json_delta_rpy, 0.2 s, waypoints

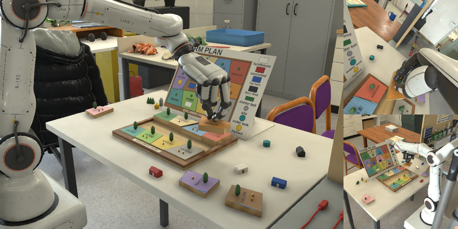R 563 -250 924, 2 -10 -99, 8 -99 10, 2, tips 21 55 176, 34 77 178, 9 79 178, -15 61 79, -31 59 72. Base. Camera -195 -837 1284, 66 67 -35, 71 -70 -1

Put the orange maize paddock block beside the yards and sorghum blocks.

{"arm": {"position": {"x": -8.9, "y": 32.7, "z": -13.3}, "rotation": {"roll": 0.5, "pitch": 1.1, "yaw": -10.5}, "grip": 0.00, "thumb": {"thumb_x": 1.2, "thumb_y": 9.0, "thumb_z": -2.8}, "index": {"index_x": -1.5, "index_y": -5.6, "index_z": -1.9}, "middle": {"middle_x": 0.0, "middle_y": -4.2, "middle_z": -1.9}, "ring": {"ring_x": 0.1, "ring_y": -0.3, "ring_z": 0.0}, "little": {"little_x": 0.9, "little_y": -0.4, "little_z": 0.3}}, "base": {"forward": 0.0, "left": 0.3, "turn_left": 0.0}}
